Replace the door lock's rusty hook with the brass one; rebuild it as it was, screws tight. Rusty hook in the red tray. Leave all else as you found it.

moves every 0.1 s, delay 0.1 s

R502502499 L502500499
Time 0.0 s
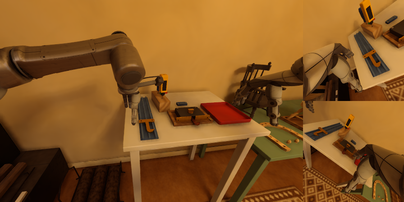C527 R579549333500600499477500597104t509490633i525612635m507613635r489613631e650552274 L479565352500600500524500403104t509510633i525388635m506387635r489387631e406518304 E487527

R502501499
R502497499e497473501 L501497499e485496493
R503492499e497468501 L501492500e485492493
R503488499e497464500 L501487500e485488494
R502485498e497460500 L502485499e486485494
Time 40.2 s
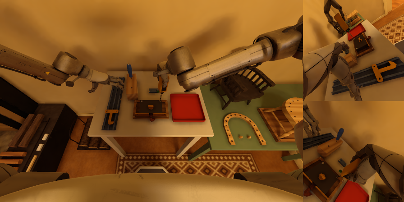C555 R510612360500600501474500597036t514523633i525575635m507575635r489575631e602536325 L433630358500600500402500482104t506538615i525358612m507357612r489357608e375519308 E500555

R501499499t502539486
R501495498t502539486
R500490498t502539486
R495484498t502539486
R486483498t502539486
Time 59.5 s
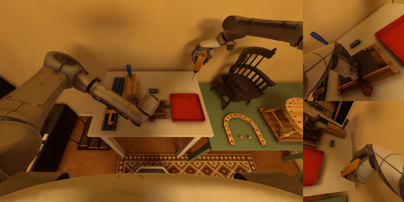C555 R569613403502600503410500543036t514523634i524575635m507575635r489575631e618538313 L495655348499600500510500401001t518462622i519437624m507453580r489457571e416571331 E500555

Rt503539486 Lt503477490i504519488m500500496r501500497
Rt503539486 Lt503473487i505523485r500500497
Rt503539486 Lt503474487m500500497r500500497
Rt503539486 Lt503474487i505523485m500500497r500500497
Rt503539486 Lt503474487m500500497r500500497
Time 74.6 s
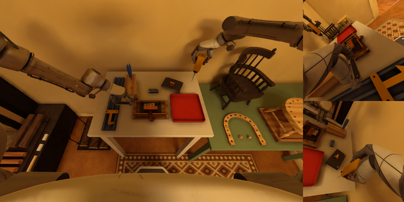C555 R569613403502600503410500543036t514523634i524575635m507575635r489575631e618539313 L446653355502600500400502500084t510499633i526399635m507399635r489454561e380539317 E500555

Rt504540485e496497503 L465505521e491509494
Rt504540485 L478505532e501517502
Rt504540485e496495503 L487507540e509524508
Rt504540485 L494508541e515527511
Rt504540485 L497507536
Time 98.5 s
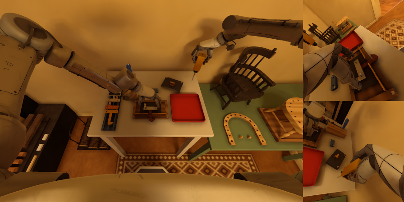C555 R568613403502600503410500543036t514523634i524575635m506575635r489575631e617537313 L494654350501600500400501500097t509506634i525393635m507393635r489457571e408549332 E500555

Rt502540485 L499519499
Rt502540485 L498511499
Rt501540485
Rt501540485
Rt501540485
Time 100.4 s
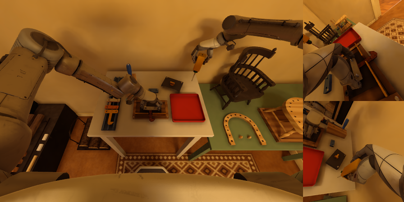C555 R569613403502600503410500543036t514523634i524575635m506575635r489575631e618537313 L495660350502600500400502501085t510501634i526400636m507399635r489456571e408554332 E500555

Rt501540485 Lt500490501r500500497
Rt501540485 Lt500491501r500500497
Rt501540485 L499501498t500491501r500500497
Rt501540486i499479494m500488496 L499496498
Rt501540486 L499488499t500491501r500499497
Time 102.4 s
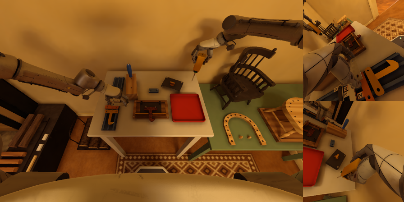C555 R569612403502600503410500543036t514523634i525575636m507576636r489575631e618537313 L439654352502600500400502500084t510500634i525400635m507400635r489454561e372545310 E500555

Rt501539485 L480520501t500491501
Rt501539485 L492518500t500491501
Rt501539485m500487495 L498513500t500491501
Rt501539485 L500507499t500491500
Rt501539485 Lt500491500i500505500
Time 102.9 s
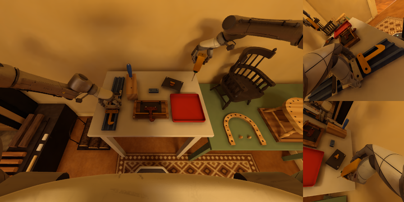C555 R569613403502600503410500543036t514523634i525575636m507576636r489575631e618537313 L432662353502600500400502500084t510500634i525400635m507400635r489454561e371551309 E500555

Rt501539485 Lt500491500
Rt501539485 Lt500491501
Rt501539485 Lt500491501
Rt501539485 Lt500492501i500504501
Rt501539485 Lt500497500i500502500m500501500
Rt501539485 L500500499t500500499i500499500m500499500
Rt501539485 L500498499t500501500
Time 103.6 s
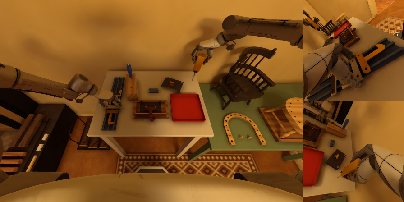C555 R569613403502600503410500543036t514523634i525575636m507575636r489575631e618538313 L431662353502600500400502500085t510501633i526400635m507399635r489454561e371551309 E500555

Rt501539485 L500497499i500499500m500499500
Rt501539485 L500493499t500501500i500499500m500499500
Rt501539485 L500487499t500502500i500498500m500497500
Rt501539485 L500484499t499505500i500494500m500494500r500501503
Rt501539485 L501485499i500494500r500501506
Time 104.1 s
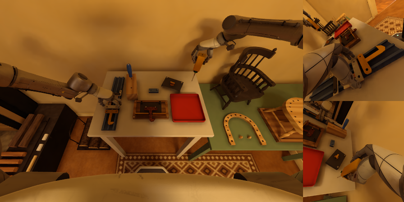C555 R569612403502600503410500543036t514523634i525575636m507575636r489575631e618537313 L431658353502600500400502500090t510503633i526397635m507397635r489454561e370547308 E500555

Rt501539485 L501490499t500502500r500501506
Rt501539485 Lr500501506
Rt501539485 L499500499r500502505
Rt501539485
Rt501539485
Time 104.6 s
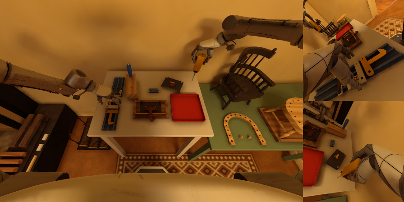C555 R569612403502600503410500543036t514523634i525575636m507575636r489575631e618537313 L431654353501600500400501500097t509506633i526392635m507393635r489456570e370545308 E500555

Rt501539485 Li499500500m500504500
Rt501539485 Lt500501500i496498500m499523496
Rt501539485 Lt500503500i493497500m498549477
Rt501539485 Lt499504500i492497499m499551457
Rt501539485 Lm501534456
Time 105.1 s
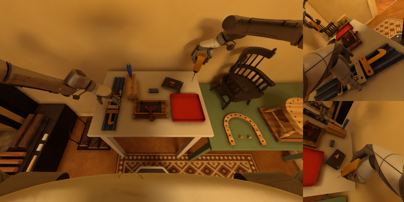C555 R569612403502600503410500543036t514523634i525575636m507575636r489575631e618537313 L431654353502600500400502500079t509509633i519388635m505440612r489457571e370545308 E500555

Rt501539485
Rt501539485
Rt501539485 Lm501501493
Rt501539485 L500500499t500497501i499498500
Rt501539485 L501493499t501494501i499501500
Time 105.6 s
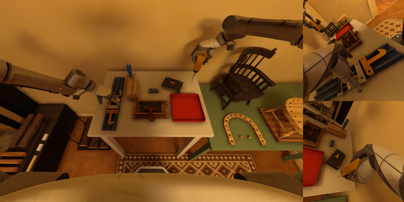C555 R569612403502600503410500543036t514523634i525575636m507575636r489575631e618538313 L431654353502600500400502500071t509510633i517392636m507453581r489457571e370545308 E500555

Rt501539485 L503485498t502491501i500505500m500500499
Rt501539485 L511485498500499500500t502490500i500509500
Rt501539485 L520492497t501491500i500510500
Rt501539485 L526498497500499500500t502491498i500510497
Rt501539485 L528501496500499499500t502491495i500510494
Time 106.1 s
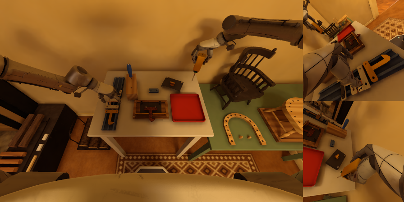C555 R569612403502600503410500543036t514523634i525575636m507575636r489575631e618538313 L439649353502600500400502499050t511495634i516405635m507453580r489457571e372541310 E500555

Rt501539485 L528503496t502490492i500510491
Rt501539485 L528503495500498499500t503490490i500509490
Rt501539485 L528502495t502490493i500509494
Rt501539485 L529502495t502490496i501510497
Rt501539485 L528501495501499500500t501492499i501510500
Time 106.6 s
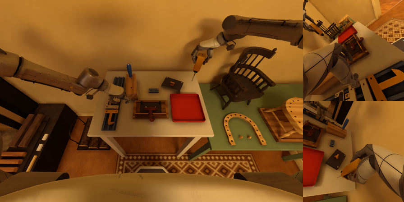C555 R569612403502600503410500543036t514523634i525575636m507575636r489575631e618537313 L452650351502600500400502497028t515480623i517419624m507453580r489457571e376542314 E500555

Rt501539485 L528501494501498500500i501505500
Rt501539485 L528501493t500497500i500504500
Rt501539485 L527501493500499499500t500497500i500502500
Rt501539485 L527500492500499499500t499504499
Rt501539485 L527500492500498499500t500500499i501505499m500500499r500500499
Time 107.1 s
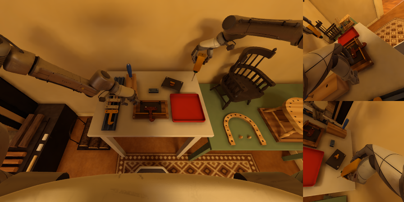C555 R569613403502600503410500543036t514523634i525575636m507575636r489575631e618537313 L468650348503600500400503494017t516474622i518428624m507453580r489457571e384544320 E500555

Rt501539485 L527501492t500497500i500500499m500500501r500500501
Rt501539485 L527501492501499499500t500496500i500502499m500500499r500499500
Rt501539485r501493498 L527500493501498499500t500494499i500504498m500500497r500499498
Rt501539485 L528500493t500498500i500499501m499500500r500500501
Rt501539485 L527500492500499500500m500500501r500501501
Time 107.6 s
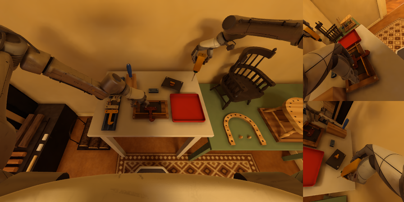C555 R569613403502600503410500543036t514523634i525575636m507575636r489575631e618537313 L481650345504600501400504491012t516470622i518432622m507453578r489456570e391546324 E500555

Rt501539485r500494498 L527501492500499500500
Rt501539485 L525505493m500500501
Rt501539486 L522511494500499499500
Rt501539486 L513519496
Rt501539486 L504524498
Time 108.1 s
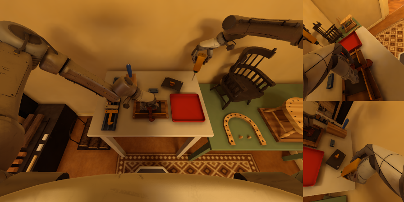C555 R569613403502600503410500543036t514523634i525575636m507575636r489575631e618537313 L494654342504600500401504490013t516470622i518428624m506453580r489457571e402551329 E500555

Rt502539485 L500524498
Rt502539485 L499520499
Rt502539486 L499512499
Rt502539486
Rt502539486
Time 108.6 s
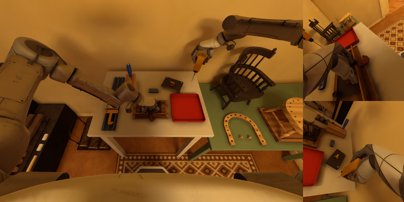C555 R569613403502600503410500543036t514523634i525575636m507575636r489575631e618537313 L495662342504600500401504490013t516470622i518428624m506453580r489457571e402559329 E500555

Rt502539485
Rt502539485
Rt502539486
Rt502539486 L499501499t500499500i500502500
Rt502539486 L499502499t501496500i501505500
Rt502539486 L499502499501499500500t501495500i501506500
Rt502539486 L499502499t501495500i501506500
Rt502539486 L499501498500500500500t501495500i500506500
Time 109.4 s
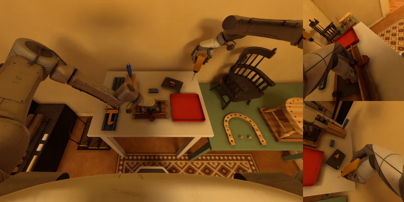C555 R569613403502600503410500543036t514523634i525575636m507575636r489575631e618537313 L494663342504600501401504489006t517466622i519434624m506453580r489457571e402560328 E500555

Rt502539486 Lt501495500i500506500
Rt502539486 Lt501495500i500500499
Rt502539486 L499501499t500499500i500502499
Rt502539486 Lt500495498i501507497m500500499r500499499
Rt502539486 Lt500496498m500500497r500499497
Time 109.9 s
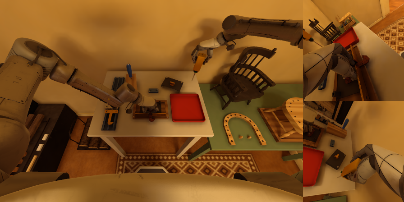C555 R569613403502600503410500543036t514523634i525575636m507575636r489575631e618537313 L495662342504600501401504489001t518462622i519436624m507453580r489457571e402559329 E500555

Rt502539486 Lr500500497
Rt502539486 Lt500494498m500500497r500500497
Rt502539486 Lt500493498i501507497m500500497r500500497
Rt502539486 Lt500492497i501508496m500500497
Rt502539486 Lt501491497m500500497r500499498
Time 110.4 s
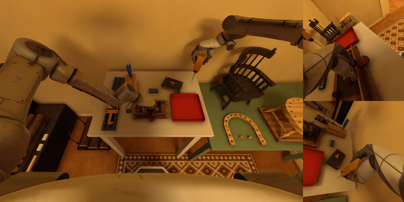C555 R569613403502600503410500543036t514523634i525575636m507575636r489575631e618538313 L495662342504600501401504489002t517463622i519437624m507453575r489456567e402559329 E500555

Rt502539486 Lt501491497i502510496m500500497r500499498
Rt502539486 Lt501490496i502510495r500499498
Rt502539486 Lt501489496i502511495m500499498r500499498
Rt502539486 Lt501488496i502512494m500499498r500499498
Rt502539486r501495499 L499499499t501487496m500499498
Rt502539486 L499496499t501487495i502513493r500500498
Rt502539486 L499493499t501486495i502514493m500500498
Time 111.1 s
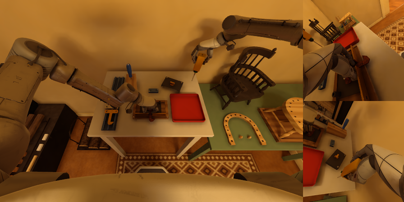C555 R569613403502600503410500543036t514523634i525575636m507575636r489575631e618537313 L494662342504600500401504489002t517462623i519437624m507452570r489454563e402559329 E500555

Rt502539486m499487495 L499491499t501486494r500499498
Rt502539486 L499491499t501486494
Rt503539486 L499491499t501486494m500499499
Rt503539486 L499492499t501486494i503515492
Rt503539486 L499491499t501487495
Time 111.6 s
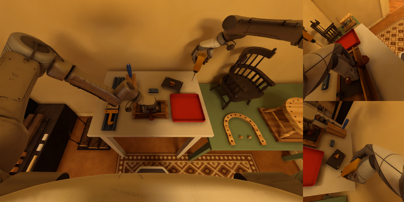C555 R569612403502600503410500543036t514523634i525575636m507576636r490576631e618537313 L494658342504600500401504489002t518462622i518437625m507451568r489453560e402555329 E500555

Rt503539486 L499487499t501487495
Rt503539486 L500484499t501487495
Rt503539486 L512485502t501487495
Rt503539486 L527489506t501486495
Rt503539486 L541494510t501486495
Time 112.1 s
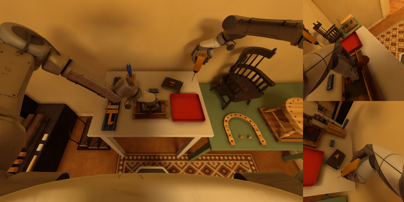C555 R569612403502600503410500543036t514523634i525575636m507576636r490576631e618537313 L498651343504600500401504489002t518462622i519437625m507451568r489453560e407548331 E500555

Rt503539486 L550497512t501486494
Rt503539486 L554499513t501486494
Rt503539486 L555500512t501486494
Rt503539486 L554499512t501486494
Rt503539486 L554499512t501486494
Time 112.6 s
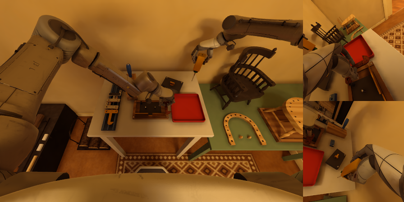C555 R568613403502600503410500543036t514523634i525575636m507576636r490576631e618537313 L524650349503600500401503489002t518462623i519437625m507451568r489453560e433548336 E500555

Rt503539486 L553500513t501486494
Rt503539486 L552502512t501486494
Rt503539486r500494499 L538511509501499499500t501486494
Rt503539486 L520523504t501486494
Rt503539486 L505530501t501486495
